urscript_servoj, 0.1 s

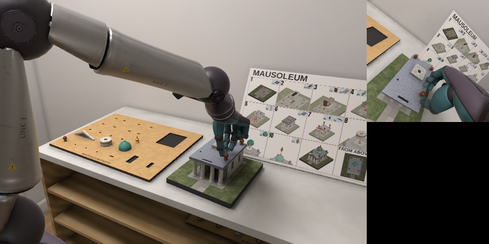R joints 45 14 15 99 24 35 -44, 522 -215 118, 3 -2 -100, 100 -6 3, 23, tips 15 28 124, 23 66 125, 6 66 125, -10 41 66, -21 40 58. Torso joints 520. Base. Camera -121 -458 486, 79 46 -40, 50 -86 0
servoj([0.7936, 0.2440, 0.2598, 1.7234, 0.4120, 0.6122, -0.7758])
rq_move(194)
set_thumb([0.015, 0.028, 0.124])
set_index([0.023, 0.066, 0.125])
set_middle([0.006, 0.066, 0.125])
set_ring([-0.010, 0.041, 0.066])
set_little([-0.021, 0.040, 0.058])
set_torso([0.520])
set_base([0.000, 0.000, 0.0000])

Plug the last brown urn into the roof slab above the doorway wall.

servoj([0.7255, 0.1611, 0.2622, 1.7682, 0.3605, 0.6185, -0.6568])
set_thumb([0.014, 0.028, 0.124])
set_little([-0.021, 0.039, 0.059])
set_base([0.000, 0.000, -0.0001])
